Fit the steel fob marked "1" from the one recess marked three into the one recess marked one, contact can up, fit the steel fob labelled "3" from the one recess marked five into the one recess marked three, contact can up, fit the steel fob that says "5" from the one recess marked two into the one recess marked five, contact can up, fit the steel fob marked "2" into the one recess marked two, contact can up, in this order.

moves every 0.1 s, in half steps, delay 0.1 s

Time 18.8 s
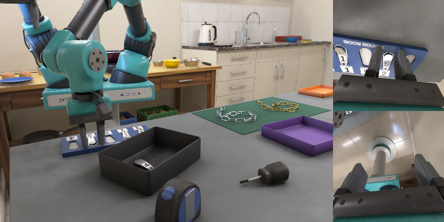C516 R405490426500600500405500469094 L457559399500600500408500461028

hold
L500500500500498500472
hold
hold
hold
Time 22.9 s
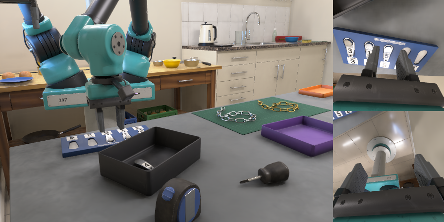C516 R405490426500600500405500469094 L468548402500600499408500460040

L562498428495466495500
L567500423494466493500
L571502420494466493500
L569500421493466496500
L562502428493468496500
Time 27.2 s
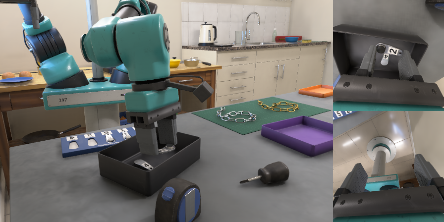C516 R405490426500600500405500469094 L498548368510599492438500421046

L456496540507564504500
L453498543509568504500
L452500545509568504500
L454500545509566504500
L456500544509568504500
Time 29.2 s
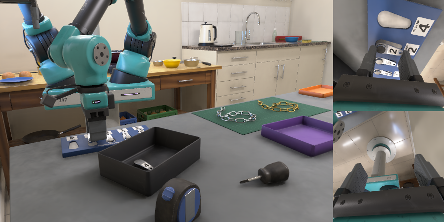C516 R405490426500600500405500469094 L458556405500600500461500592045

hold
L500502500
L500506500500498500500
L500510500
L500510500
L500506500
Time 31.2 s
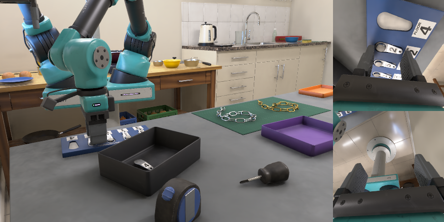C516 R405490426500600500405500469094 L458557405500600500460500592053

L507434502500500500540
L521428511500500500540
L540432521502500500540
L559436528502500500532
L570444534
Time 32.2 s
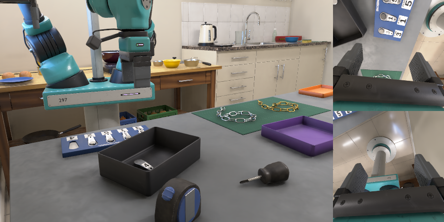C516 R405490426500600500405500469094 L482526418500600500460500592093

L531480515
L512490507
hold
hold
hold
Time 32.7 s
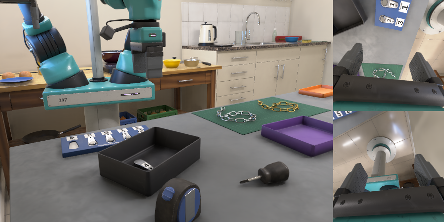C516 R405490426500600500405500469094 L489521421500600500460500592093

hold
hold
hold
hold
hold
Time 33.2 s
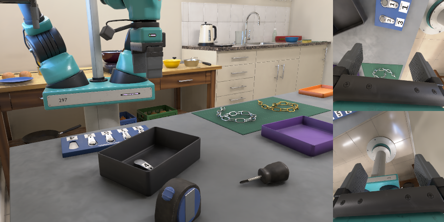C516 R405490426500600500405500469094 L489521421500600500460500592093

done
